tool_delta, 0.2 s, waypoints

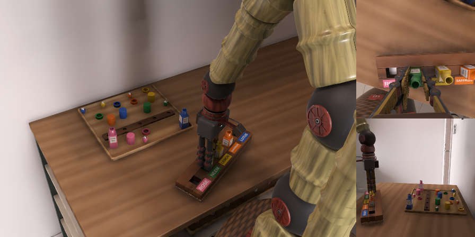R 122 803 765, -1 100 0, 58 0 82, 25. Base. Camera 878, 3 65 76, 100 -4 0

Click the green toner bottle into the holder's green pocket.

R500500505500500500492 B500500500
